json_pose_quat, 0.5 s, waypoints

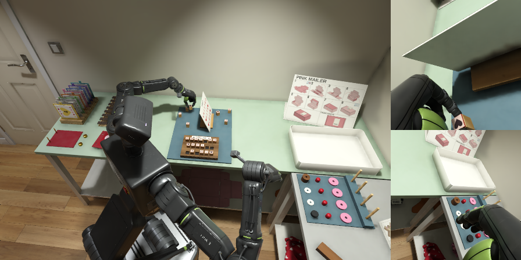R 360 -374 291, 0 0 -100, 100 0 0, 96, tips 15 -12 123, 21 106 124, 4 106 125, -13 107 122, -28 104 102. L 585 386 82, 0 0 -100, -92 40 0, 7, tips 15 -31 124, 16 -60 125, 6 -44 69, -9 -40 61, -20 -39 54. Base. Camera -138 -607 1107, 42 55 -72, 78 -62 -2
{"right": {"position": [0.360, -0.374, 0.291], "rotation": [0.001, -0.707, -0.707, 0.000], "gripper": 0.096, "thumb": [0.015, -0.012, 0.123], "index": [0.021, 0.106, 0.124], "middle": [0.004, 0.106, 0.125], "ring": [-0.013, 0.107, 0.122], "little": [-0.028, 0.104, 0.102]}, "left": {"position": [0.585, 0.386, 0.082], "rotation": [0.001, -0.549, 0.836, 0.001], "gripper": 0.007, "thumb": [0.015, -0.031, 0.124], "index": [0.016, -0.060, 0.125], "middle": [0.006, -0.044, 0.069], "ring": [-0.009, -0.040, 0.061], "little": [-0.020, -0.039, 0.054]}, "base": [0.000, 0.000, 0.000]}

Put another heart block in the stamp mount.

{"right": {"rotation": [0.002, -0.707, -0.707, 0.000]}, "left": {"position": [0.500, 0.321, 0.100], "rotation": [-0.001, -0.299, 0.954, 0.004], "gripper": 0.000, "thumb": [0.016, -0.044, 0.120], "index": [0.018, -0.048, 0.121], "middle": [0.006, -0.044, 0.064], "ring": [-0.009, -0.041, 0.057], "little": [-0.021, -0.040, 0.052]}}
